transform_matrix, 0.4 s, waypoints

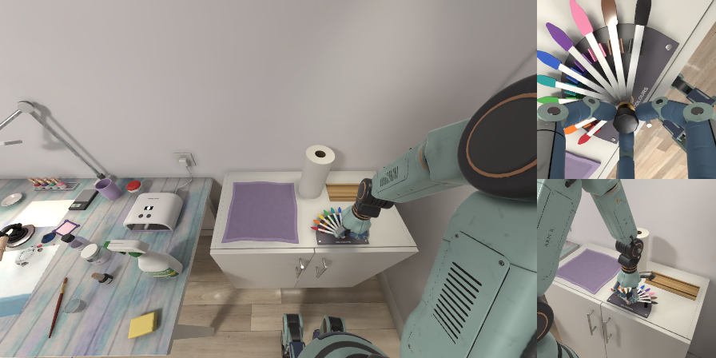R 353 -57 54, 0 0 -100, -100 -1 0, 24, tips 0 -21 132, 17 9 133, -17 10 132. Base. Camera 51 215 697, 65 4 -76, 6 -100 0
matrix: 0.005 -1.000 0.005 0.353 -1.000 -0.005 -0.002 -0.057 0.002 -0.005 -1.000 0.054; gripper: 0.024; thumb: 0.000 -0.021 0.132; index: 0.017 0.009 0.133; middle: -0.017 0.010 0.132
base: 0.000 0.000 0.000

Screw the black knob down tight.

matrix: 0.630 -0.776 0.004 0.353 -0.776 -0.630 0.001 -0.057 0.002 -0.004 -1.000 0.054; gripper: 0.031; thumb: 0.000 -0.025 0.132; index: 0.021 0.011 0.133; middle: -0.020 0.012 0.132
